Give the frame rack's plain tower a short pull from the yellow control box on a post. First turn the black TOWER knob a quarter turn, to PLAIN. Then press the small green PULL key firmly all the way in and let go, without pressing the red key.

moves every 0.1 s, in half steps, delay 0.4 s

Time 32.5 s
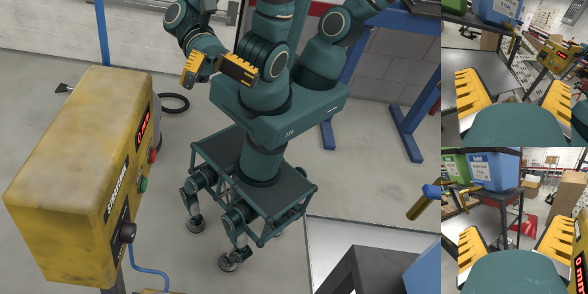C544 R511583378544507410412482456087e537520460 L650599408438507422422482560087e656535501

hold
R500502490502504500500
R498506475508512501500
R499512461513520504500
R501518451517526505500
R502524445519530506500
R502526445522532504500
R501526447526532503500
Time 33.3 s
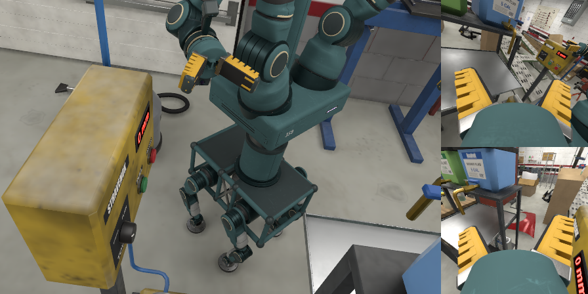C544 R511584374539511408410483460087e537520460 L650599408438507422422481560087e656535501

R501524451526530503500
R498524453528528503500
R499526451530526501500
R496528455530524501500
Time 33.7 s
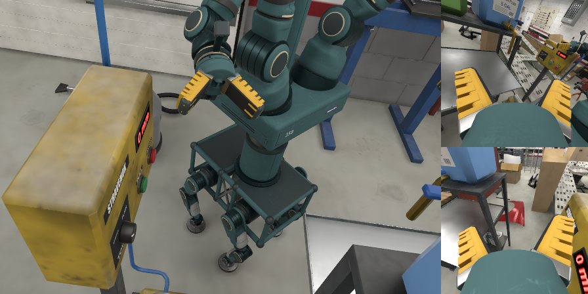C544 R511589362518526405404484478087e540520460 L650599408438507422422481560087e656535501

R496528457532522502500
R496524467530518501500
R498518477522512502500
R497516483518508501500
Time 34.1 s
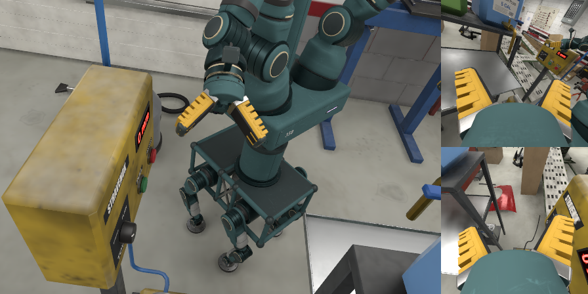C544 R511594352499545411401486493087e541520457 L650599408438507422422481560087e656535501

R497514485518506501500
R495516483520506502500
R495522483524506502500
R495526483528506503500
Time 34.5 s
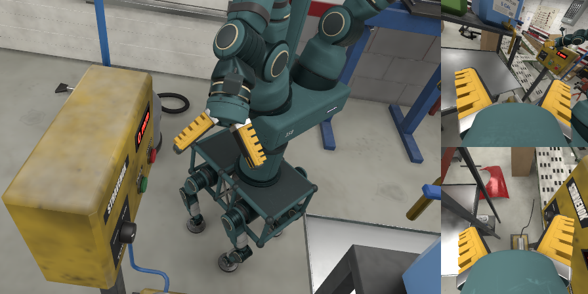C544 R511599345489561422401485502087e535520451 L650599408438507422422482560087e656535501

R495530485531504508500
R492532486535500510500
R488534490534498514500
R487534494533498520500
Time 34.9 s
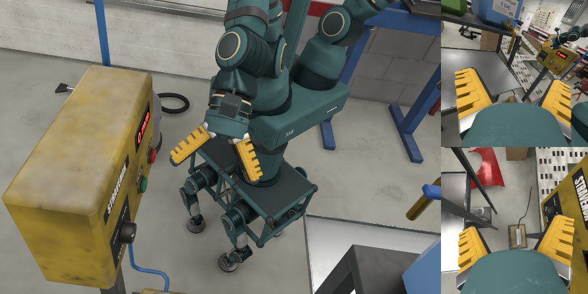C544 R509603342485573433402483504087e521522447 L650598408438507422422482560087e656535501

R489530496528498523500
R489528496526498527500
R489526496523498529500
R486526498521498532500
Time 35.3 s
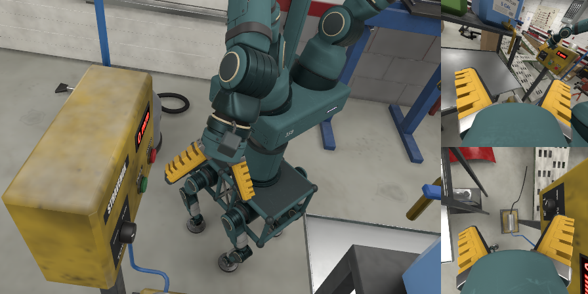C544 R507610339477586453403474499087e516525436 L650599408438507422422482560087e656535501

R488524498518500534500
R489522496518502534500
R489520496516502535500
R491520496514502535500
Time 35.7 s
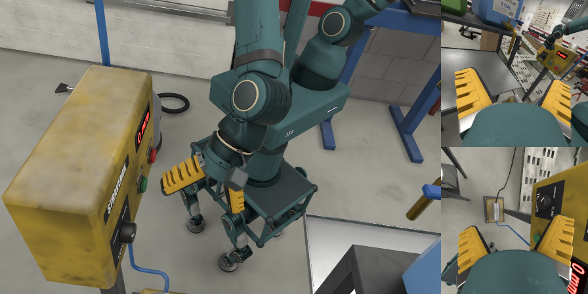C544 R505616339460587469411456490087e516528426 L650599408438507422422481560087e656535501

R491518494512504535500
R491518492512506537471
R491518492512506537500
R491518492510506536500
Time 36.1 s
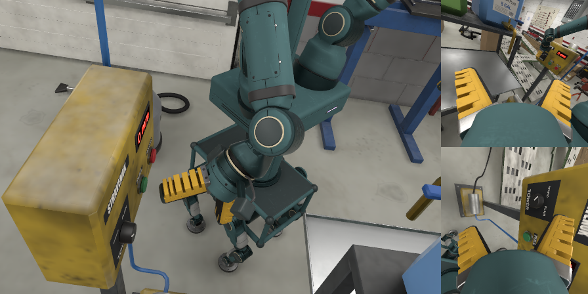C544 R502621338439577480425436484087e516533415 L650599408438507422422481560087e656535501

R489516492509506538500
R492514490510508536500
R492514488508508536500
R494514489507508538500
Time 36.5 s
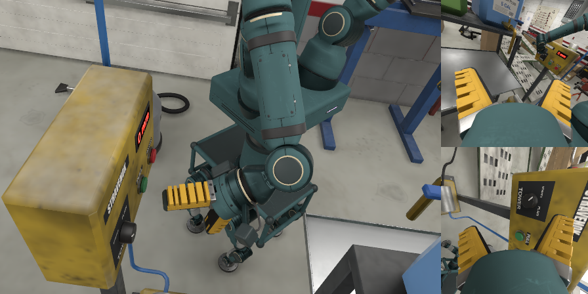C544 R500625336420559489443420481085e518539404 L650599408438507422422481560087e656535501

R492514490507510538500
R492514488506510536500
R494514489504508533500e514554458
R496512489504508531500
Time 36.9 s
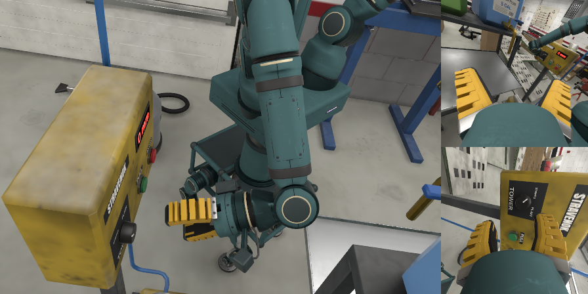C544 R498628334407536497465409478059e522548393 L650599408438507422422481560087e656535501

R495508493504506525500
R497504493503504517500
R498502498503502509500
R498502500501502504500
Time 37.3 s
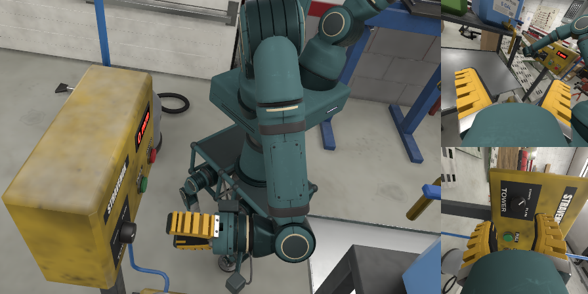C544 R497631332401511504488404476059e527559382 L650599408438507422422481560087e656535501

hold
hold
R478500496
R454498496
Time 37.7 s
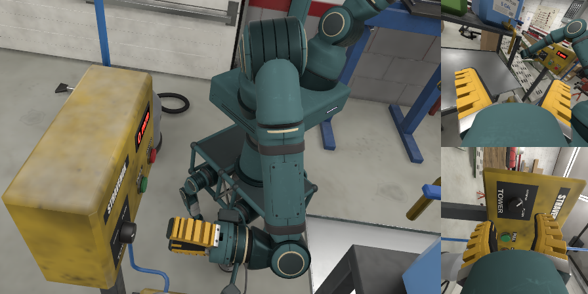C544 R496631331400500507498404474059e529566378 L650598408438507422422481560087e656535501

R436498496
R431500500
R441498501
R459498503498498500464
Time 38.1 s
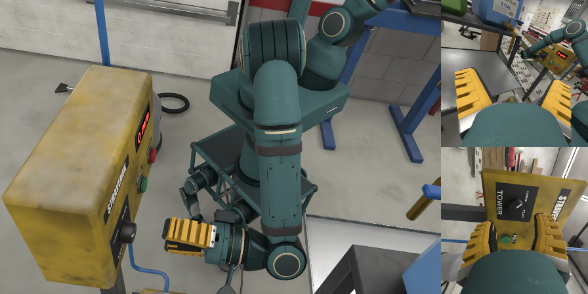C544 R493631330400500508498403474059e528566378 L650599408438507422422481560087e656535501

R475500502
R487502502
hold
R498500500
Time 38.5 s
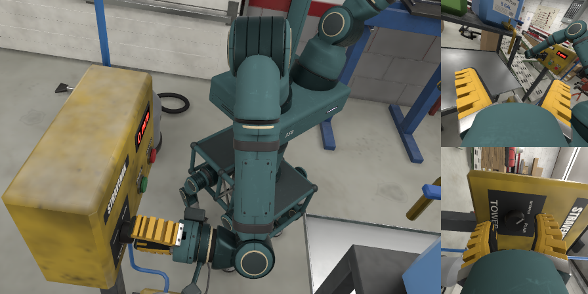C544 R480631330400500508498403474059e523566379 L650599408438507422422481560087e656535501

hold
hold
hold
R498500500502500500493
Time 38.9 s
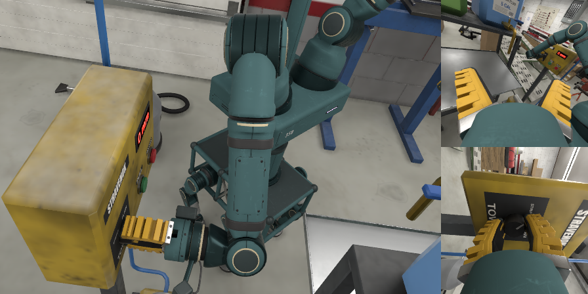C544 R478631330400500507498403475032e522565379 L650599408438507422422481560087e656535501

R498500500502500500504
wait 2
R498500502471500501504
R498500502440500503500
R498500502415502507500
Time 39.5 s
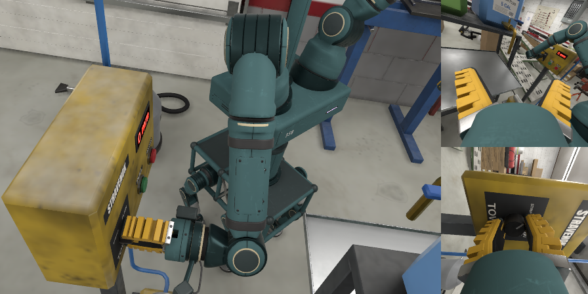C544 R478631330400500507498403474032e522565379 L650599408438507422422481560087e656535501

R498500500401502508500
R498500502393500509500
R498500502391500509500
R498500502391500509500e487502502
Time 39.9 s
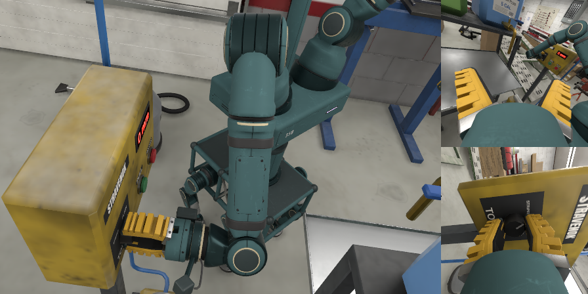C544 R478631330400500507500400503032e522565380 L650599408438507422422481560087e656535501

R498500502399500508500
R498500502418500505500
R498500502444500504522
R498500502471502503500
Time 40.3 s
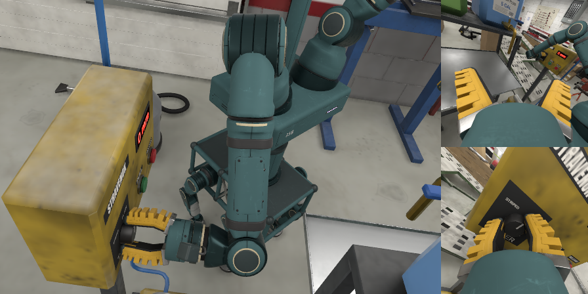C544 R478631330400500507505431572032e521565380 L650599408438507422422481560087e656535501

hold
hold
R498500500498500500500
hold
